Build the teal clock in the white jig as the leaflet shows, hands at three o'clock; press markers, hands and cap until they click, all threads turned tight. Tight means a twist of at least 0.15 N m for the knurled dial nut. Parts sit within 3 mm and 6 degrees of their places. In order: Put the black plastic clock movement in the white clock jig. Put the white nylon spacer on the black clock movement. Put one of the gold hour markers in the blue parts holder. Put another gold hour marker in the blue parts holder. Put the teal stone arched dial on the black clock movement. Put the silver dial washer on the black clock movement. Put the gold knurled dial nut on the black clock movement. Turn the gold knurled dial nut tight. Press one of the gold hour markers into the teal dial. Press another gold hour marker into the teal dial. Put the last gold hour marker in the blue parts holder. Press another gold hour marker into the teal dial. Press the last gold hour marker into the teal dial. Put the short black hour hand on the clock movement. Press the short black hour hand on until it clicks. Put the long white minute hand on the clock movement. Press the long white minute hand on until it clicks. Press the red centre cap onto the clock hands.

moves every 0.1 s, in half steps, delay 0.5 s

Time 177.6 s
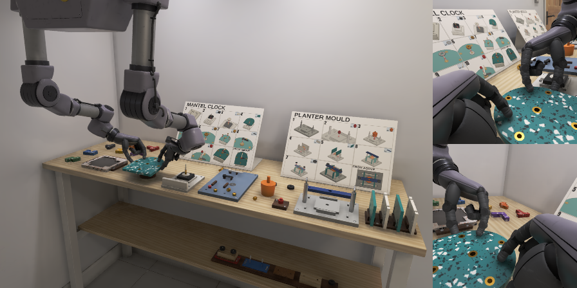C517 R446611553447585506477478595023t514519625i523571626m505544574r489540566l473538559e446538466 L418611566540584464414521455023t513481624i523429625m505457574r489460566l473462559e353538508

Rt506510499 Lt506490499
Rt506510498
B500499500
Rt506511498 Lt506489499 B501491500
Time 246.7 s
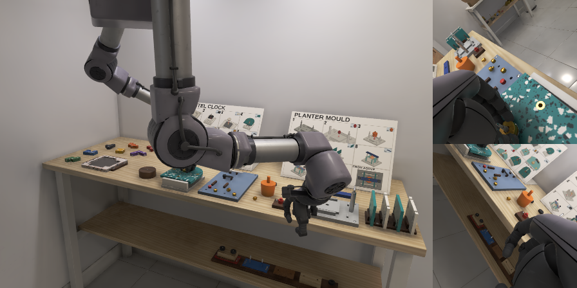C517 R552609423499600502495498600021t515522608i523571610m505543574r489540566l473538559e482539381 L471616542500600501430500571015t515467624i522437625m505437625r488457556l472460551e407518525

L503500499501604503500
L503500499501600503500
L501500498499580502500
L501500498499554502500
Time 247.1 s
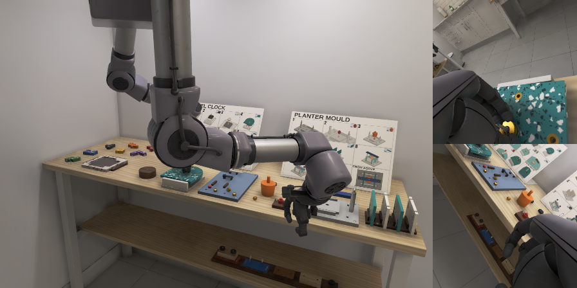C517 R552609423499600502495498600021t515522608i523571610m505543574r489540566l473538559e482539381 L471616542501600500500500600015t515467624i522437625m505437625r488457556l472460551e425527522

L501500498502528501500
hold
hold
hold
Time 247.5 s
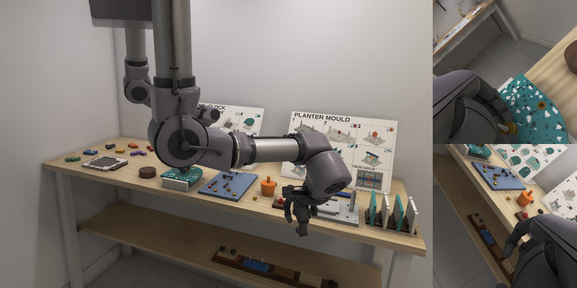C517 R552609422499600502495498600021t515522608i523571610m505543574r489540566l473538559e482539381 L472616542501600500567500574015t515467624i522437625m505437625r488457556l472460551e437534512

Lt501478491i499511496m500511495
Lt500495498i500503499m500503499
Lt500501500i500499500m500499500
hold
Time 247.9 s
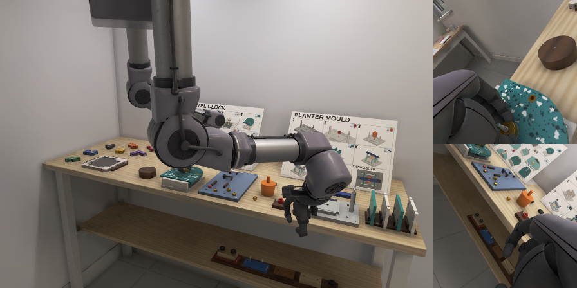C517 R552609422499600502495498600021t515522608i523571610m505543574r489540566l473538559e482539381 L472616542500600500579500561015t515467624i522437625m505437625r488457556l472460551e438535509

Lt500499500i500499500m500499500
Lt500500499i500499500m500499500
Lt500503500i500497500m500496500
Lt500509500i501492500m500492500r500501504l500501503
Lt500510500i501490500m500491500r500502506l500501504
Li501493500m500495500r500503507l500501504
Li500498500r500501505l500501505
Lt500499500r500500505l500502505
Li500500501r500500503
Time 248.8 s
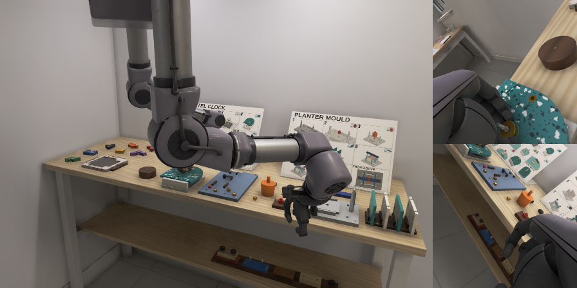C517 R552609422499600502495498600021t515522608i523571610m505543574r489540566l473538559e482539381 L472616542500600500579500561023t515471624i522434625m505433625r488457556l472460551e438535509

Lt500492499i500502499m500503499r500500501
Lt501487498i500505499m500506498r500500497l500500498
Lt501484497i499508498m500508498
L500500500500494500500t500505501i500500501m500499501r500500499l500500499
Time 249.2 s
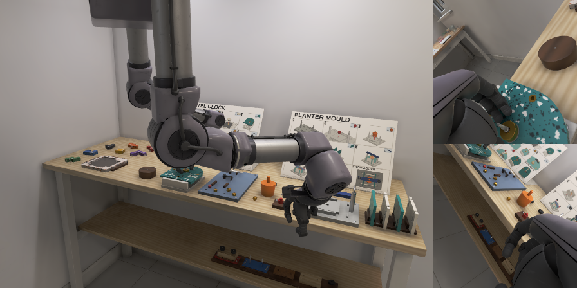C517 R552609422499600502495498600021t515522608i523571610m505543574r489540566l473538559e482539381 L472616542500600500579500561039t515480624i523426625m505427625r489460564l473462557e438535509

L498500499500476500500t499510502r500500503l500500502
L498500499500452500500t499513502
L497500501500426500500t500506501r500500502
L500502500498408499500t500502500
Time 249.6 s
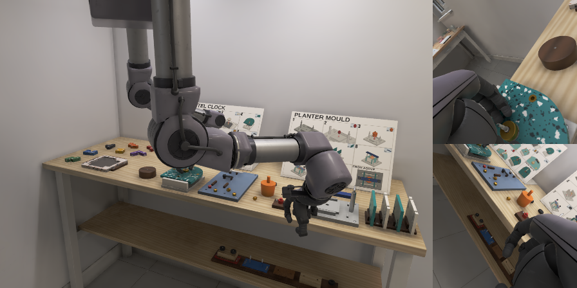C517 R552609422499600502495498600021t515522608i523571610m505543574r489540566l473538559e482539381 L472616542500600500579500561026t516471623i523429625m505431624r489460564l473463558e438535509

L498502499498400499500
L499500497498398499500t500499500
L499500497499398497500i500498500
L499502497499398497500t501499500
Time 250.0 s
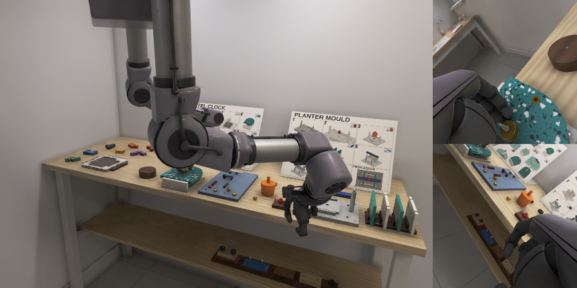C517 R552609422499600502495498600021t515522608i523571610m505543574r489540566l473538559e482539381 L472616542500600501561500579035t515479624i523429625m505429625r489460566l473463559e434532515

L498502499499398497500
L498500499499398497500t500499500
L499500497499396497500t500499500
L501502498499400497500
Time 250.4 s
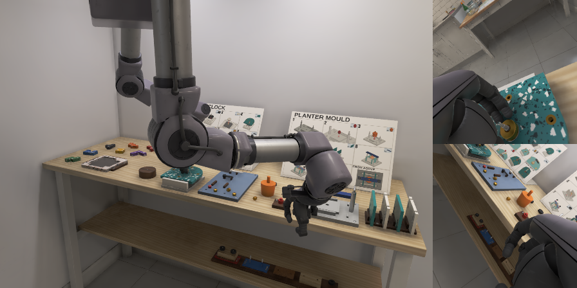C517 R552609422499600502495498600021t515522608i523571610m505543574r489540566l473538559e483539381 L472616542499600501484499599036t515479625i523429626m505428625r489460566l473462559e419524524

L501502498501406498500i500501500
L498502499503410499500
L499502497501416498500
L501502498501426498500
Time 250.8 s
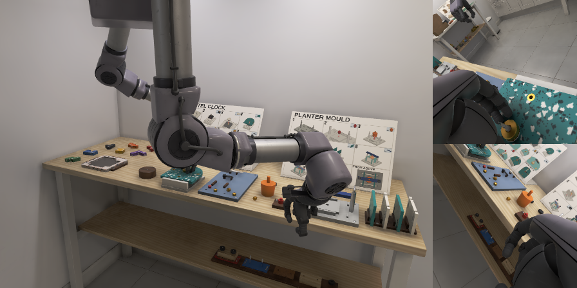C517 R552609422499600502495498600021t515522608i523571610m505543574r489540566l473538559e483539381 L472616542499600500427499568036t515478624i523428625m505428625r489460566l473462559e403516524

L503500499503430499500
L501500498503432499500
L500502496503434499500
L502502497503434499500
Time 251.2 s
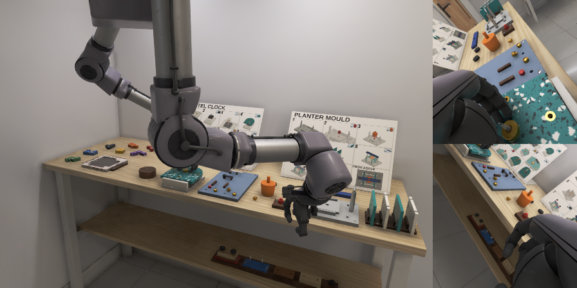C517 R552609422499600502495498600021t515522608i523571610m505543574r489540566l473538559e483539381 L471616542499600499400499506035t515478624i523429625m505428625r489460566l473462559e394516512

L504502498503426499500
L503500499503416499500
L503500499502408501500
L502502501502404501500
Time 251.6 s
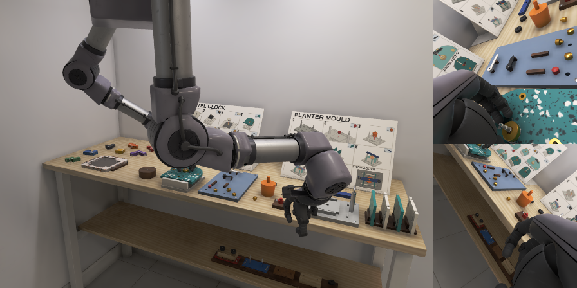C517 R552609422499600502495498600021t515522608i523571610m505543574r489540566l473538559e482539381 L472616542500600499410499456035t515478624i523429625m505428625r489460566l473462559e394521496

L502500501502400501500
L500500500502398501500
L502500501501400503500
L502500501501398503500
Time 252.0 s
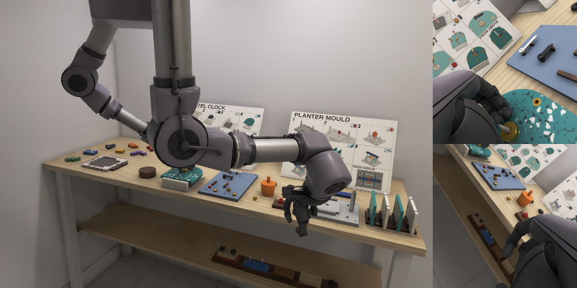C517 R552609422499600502495498600021t515522608i523571610m505543574r489540566l473538559e482539381 L472616541500600499448499414035t515478624i523429625m505428625r489460566l473462559e400526486

L502500501499398502500
L501500498499398502500
L501500498499410502500
L500500500500432504500
